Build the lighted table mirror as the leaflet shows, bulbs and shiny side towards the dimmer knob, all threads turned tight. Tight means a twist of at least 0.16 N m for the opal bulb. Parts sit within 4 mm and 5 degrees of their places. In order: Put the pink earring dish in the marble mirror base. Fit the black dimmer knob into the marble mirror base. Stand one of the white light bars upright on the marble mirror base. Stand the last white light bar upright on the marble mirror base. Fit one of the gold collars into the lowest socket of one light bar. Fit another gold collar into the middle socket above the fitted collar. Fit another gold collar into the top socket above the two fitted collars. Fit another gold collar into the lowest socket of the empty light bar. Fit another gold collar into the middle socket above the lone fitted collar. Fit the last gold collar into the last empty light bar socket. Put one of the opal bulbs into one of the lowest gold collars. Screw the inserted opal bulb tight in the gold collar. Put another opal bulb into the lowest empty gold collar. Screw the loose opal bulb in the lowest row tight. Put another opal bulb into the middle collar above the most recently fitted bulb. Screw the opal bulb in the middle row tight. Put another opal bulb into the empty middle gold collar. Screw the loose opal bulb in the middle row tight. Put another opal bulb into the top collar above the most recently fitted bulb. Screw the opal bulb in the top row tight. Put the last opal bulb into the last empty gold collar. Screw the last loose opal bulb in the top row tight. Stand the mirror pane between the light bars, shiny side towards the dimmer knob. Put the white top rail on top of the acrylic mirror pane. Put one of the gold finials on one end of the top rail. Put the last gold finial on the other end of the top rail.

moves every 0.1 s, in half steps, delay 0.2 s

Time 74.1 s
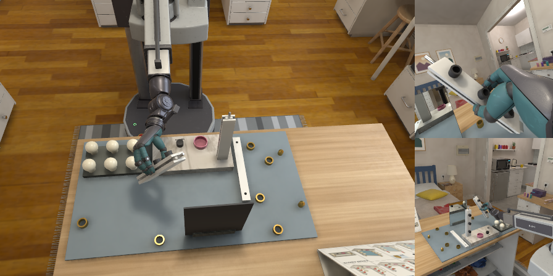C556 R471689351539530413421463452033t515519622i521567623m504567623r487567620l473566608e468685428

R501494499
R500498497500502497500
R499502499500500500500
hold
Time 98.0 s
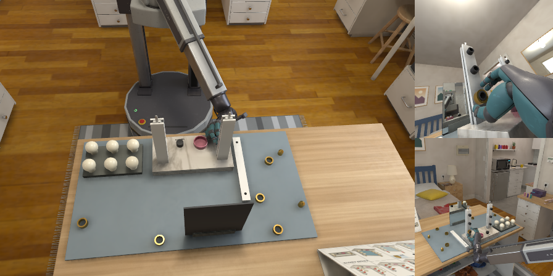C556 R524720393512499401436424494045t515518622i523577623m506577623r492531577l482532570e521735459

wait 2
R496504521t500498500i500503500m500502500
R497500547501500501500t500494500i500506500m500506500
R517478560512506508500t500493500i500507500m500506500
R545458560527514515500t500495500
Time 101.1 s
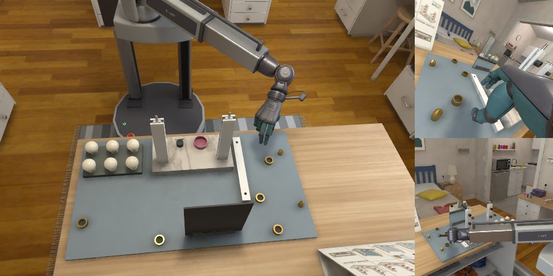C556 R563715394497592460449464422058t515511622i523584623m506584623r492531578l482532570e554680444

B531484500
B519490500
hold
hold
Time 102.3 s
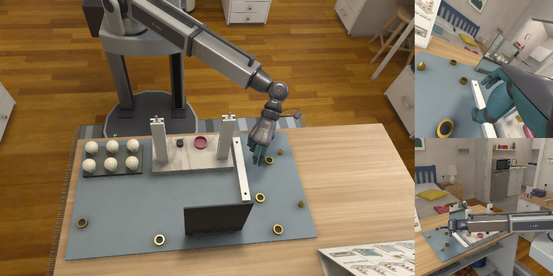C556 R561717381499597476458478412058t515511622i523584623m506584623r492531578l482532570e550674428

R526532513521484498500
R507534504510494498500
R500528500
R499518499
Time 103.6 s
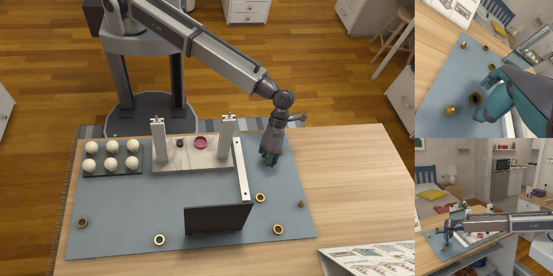C556 R571733386501600500476500403048t515515622i523578623m506578623r492531578l482532570e553682425

Rt500506500i500496500m500494500
Rt500504500i500496500m500495500
Rt500502500
Rt500504500
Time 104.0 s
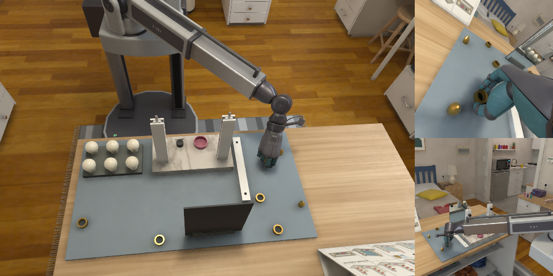C556 R571736386502600500476500403030t515524622i523569623m506569623r492531578l482532570e553685425

Rt500504499i500498500m500497499
Rt501513496i499494499m500493498r500499496l501500497
Rt502520493i499490498m500489496l502499496
Rt502518494r500499496
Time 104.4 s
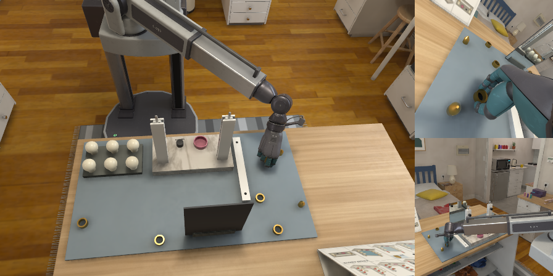C556 R571736386502600500476500403026t515526622i523567623m506567623r492531578l482532570e553685425

Rt501517495i499490498m500488496r500499496l502500496
Rt501515496m500489497r500499496l501499496
Rt501514496i499492498m500490497r500499496l501499496
Rt501513497i499494499m500492498r500499496l501499496
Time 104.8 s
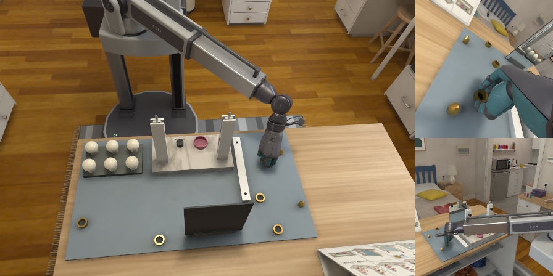C556 R571736386502600500476500403025t515526622i524566623m506566623r492530573l483531564e553685425

Rt500510497i499496499m500494498r500499496l501500497
R499500499t500506498i499498499m499496498r500499496
R499480499t500505499i500498500m499496499r500500497l500501499
R496460502497502500500t500504499i500499500m500497499r500501498l500501502
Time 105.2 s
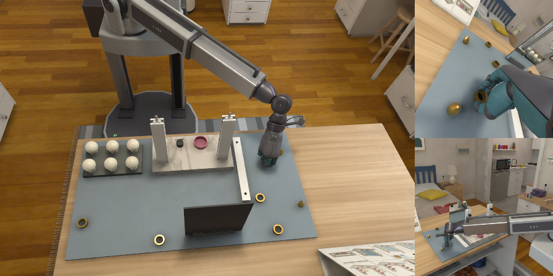C556 R571736386502600500476500403026t515525622i523566623m506566623r492528569l484530560e553685425

R478452509490518496500t501509498i500497499m500495498r500501500
R457454520480536489500t501510498i499496499m500494498r500501498l500500501
R436464530466552481500t501509498m500495498r499500497l500500499
R422474539457562476500t501511497i499496499m500494498r499500496
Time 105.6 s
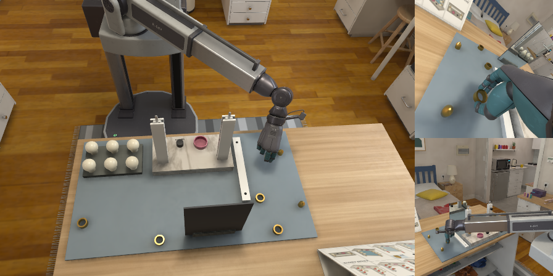C556 R567726388505599491463494407026t515525622i524566623m506566623r492529568l483531560e550678430

R411472542453566469500i500495499m500493498r500500496l501500498
R406466546451566464500
R402462548448562462500t501511497r500500497
R404458549444556463500
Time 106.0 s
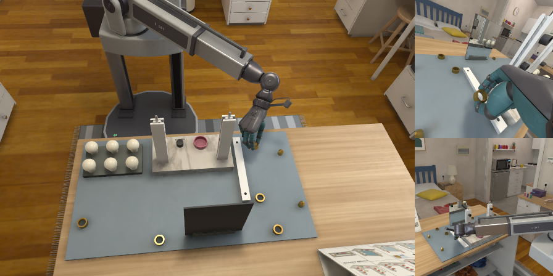C556 R549718397514588454422481440025t515526622i524566623m506566623r492529565l483531558e539680447

R409452552441548463500
R419450553441540463500
R435456546447530469500t500510498i499496500m500494498
R450464532454522476500t500509498
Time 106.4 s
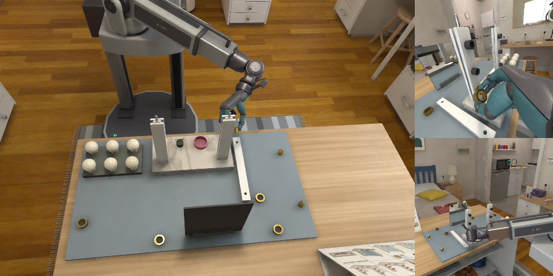C556 R530706407513556418403490478025t516526622i524566623m506566623r492529564l483531557e527682463

R469476504468514484500i499497499
R485488481483508489500t501507498i499498499m500496498r499500499l501500501
R496498472t501505499r499500501l501500503
R499502475t500504499i500499500m500497499r499500503l501500505
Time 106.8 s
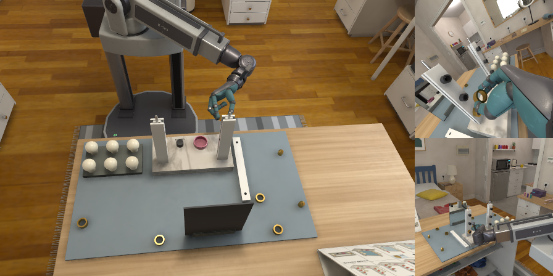C556 R522699409509533406400501490026t515525622i524566623m507566623r492529564l483531557e523683467

R500502483t500507499i500497500m500495499
Rt501512497i499495499m499493498r500501500l501500502
Rt501511497r500500497l500500499
Rt500508498i499497499m500495498r500500496
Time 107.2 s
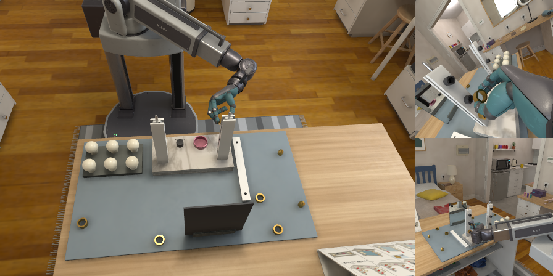C556 R523699405509532406400501491026t516525622i524566623m506566623r492529568l483530561e524683464

Rt500505499i500499500m500496499r500500497l501500500
Rm500497499r500501500l501501502
R498504496499498501500t500506499i500498500m500496499r500500501l501501503
R500502489t500505499
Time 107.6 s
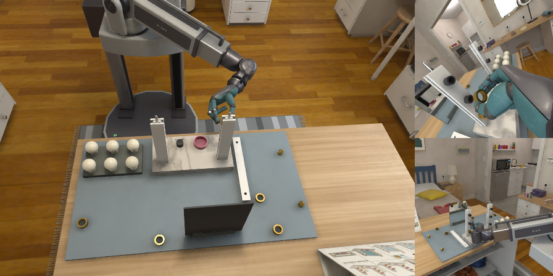C556 R523699405509532406400501491026t516525622i524567623m506566623r492529567l483531559e524683464

R499500480t500504499m500497499r499500501l501500503
R501500473i500499500r499500502l500500503
R502502469t500503499r499500502l500500504
R502502472r500500502l500501504
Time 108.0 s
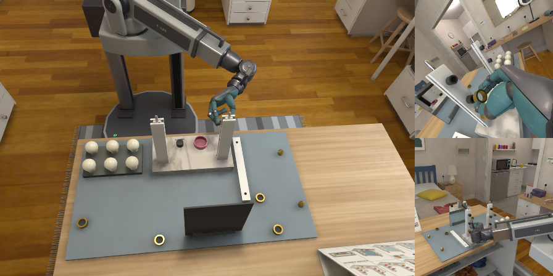C556 R523699402509531406400500490027t515525622i524566623m506566623r492530570l483531562e524684461

R501504479t500503499m500498499r500501502l501501504
R500508489497500500500t500503499r500501502
R498512493492500500500
R498514496477500498500t500506499m500497499
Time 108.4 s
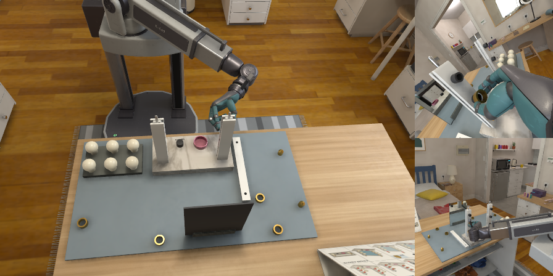C556 R523699398509531405400500490027t515524622i524566623m506567623r492530574l482531566e525685457

R498514496466500495500t500508498i499497499m500495498r500499497l501500499
R498512493463498495500t501510498i499496499r500499496l501499497
R500510489467498497500m500494498r500499496l501499496
R501508487477500498500t501511497i500495499m500494498r500499496l501500496
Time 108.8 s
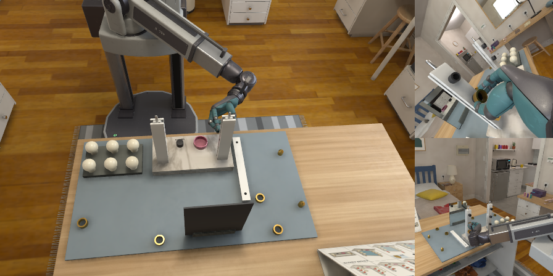C556 R523701397510509401401500490026t515525622i523566623m506566623r492530573l483531565e525695458

R501506487487502499500t501512497m500493498r500499496l501500497
R500502489r500499496l501500497
R498502490r500499496l501500497
Rt500511497r500500496
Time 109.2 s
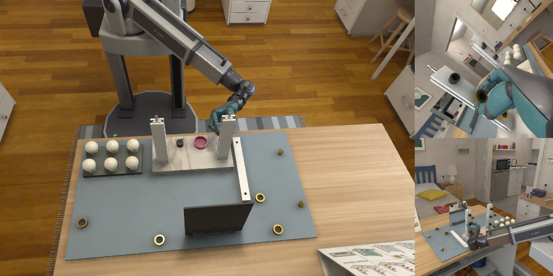C556 R524701394510497401400500490025t516526622i524566623m506566623r492529568l483531560e526700455

Rt500510498i499496499m500494498
Rt500509498r500500497
Ri499497499r500501498
Rt501506499i499498500m500496499
